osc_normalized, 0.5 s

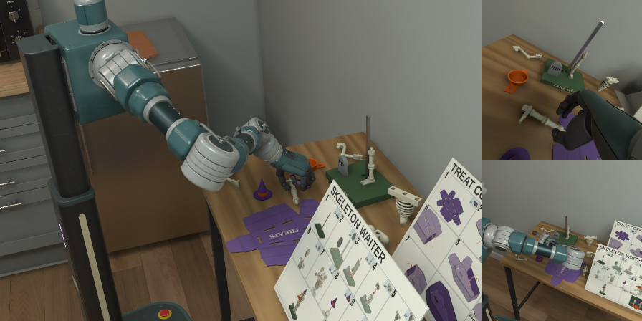R 440 -280 865, 5 12 -99, 92 -40 0, 27, tips 16 26 124, 24 68 125, 6 68 125, -10 40 66, -22 39 60. Base. Camera -353 -1643 1903, 36 78 -51, 88 -47 -8

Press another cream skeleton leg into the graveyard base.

[0.000, 0.009, -0.056, 0.002, 0.001, -0.014, 0.43, 0.000, 0.000, 0.000, 0.000, 0.000, 0.000, 0.000, 0.000, 0.000, 0.000, 0.000, 0.000, 0.000, 0.000, 0.000, 0.000, 0.000, 0.000]
